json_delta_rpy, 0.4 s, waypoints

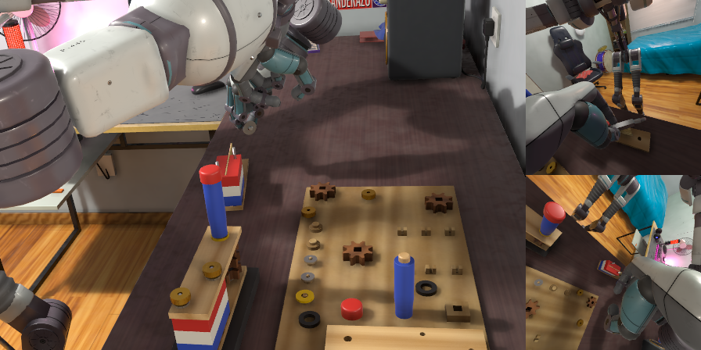R 697 -83 258, 50 29 -82, -82 47 -34, 13, tips 24 35 133, 26 82 135, 8 54 93. L 611 149 133, -21 20 -96, 83 55 -7, 0, tips 21 -45 152, 24 -72 154, 9 -55 79. Base. Camera 667 -1069 634, -3 89 -46, 100 -2 -10

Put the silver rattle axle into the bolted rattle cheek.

{"right": {"position": {"x": -0.4, "y": 0.2, "z": 0.9}, "thumb": {"thumb_x": 0.0, "thumb_y": 0.5, "thumb_z": 0.5}, "index": {"index_x": 0.0, "index_y": 0.1, "index_z": 0.0}, "middle": {"middle_x": -0.2, "middle_y": 0.3, "middle_z": 0.0}}, "left": {"position": {"x": 45.7, "y": -66.1, "z": 28.0}, "rotation": {"roll": 11.3, "pitch": 14.2, "yaw": 36.8}, "thumb": {"thumb_x": 2.9, "thumb_y": -15.1, "thumb_z": -5.1}, "index": {"index_x": 2.0, "index_y": 13.7, "index_z": -4.7}, "middle": {"middle_x": 0.0, "middle_y": 0.9, "middle_z": 0.5}}, "base": {"forward": 0.1, "left": 0.0, "turn_left": 0.0}}
